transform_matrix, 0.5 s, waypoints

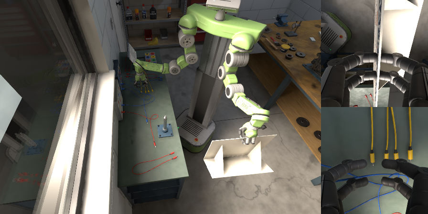R 331 -478 82, 0 0 -100, -73 68 0, 23, tips 19 -19 131, 18 20 130, -18 20 131, -18 -19 130. L 366 493 240, 0 1 -100, 70 72 1, 0, tips 18 13 129, 18 -2 128, -18 -2 129, -18 13 129. Base. Camera 1126 437 1250, -48 -41 -78, -64 77 -1
right matrix: -0.684 -0.729 0.004 0.331 -0.730 0.684 -0.001 -0.478 -0.002 -0.004 -1.000 0.082; gripper: 0.023; thumb: 0.019 -0.019 0.131; index: 0.018 0.020 0.130; middle: -0.018 0.020 0.131; ring: -0.018 -0.019 0.130
left matrix: -0.716 0.698 0.004 0.366 0.698 0.716 0.007 0.493 0.002 0.007 -1.000 0.240; gripper: 0.000; thumb: 0.018 0.013 0.129; index: 0.018 -0.002 0.128; middle: -0.018 -0.002 0.129; ring: -0.018 0.013 0.129
base: 0.000 0.000 0.000

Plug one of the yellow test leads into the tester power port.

right matrix: -0.675 -0.738 0.005 0.329 -0.738 0.675 -0.003 -0.485 -0.001 -0.005 -1.000 0.064; ring: -0.018 -0.020 0.131
left matrix: -0.716 0.699 0.006 0.366 0.699 0.715 0.008 0.493 0.001 0.010 -1.000 0.242; thumb: 0.018 0.003 0.122; index: 0.018 0.014 0.115; middle: -0.018 0.015 0.114; ring: -0.018 -0.005 0.117
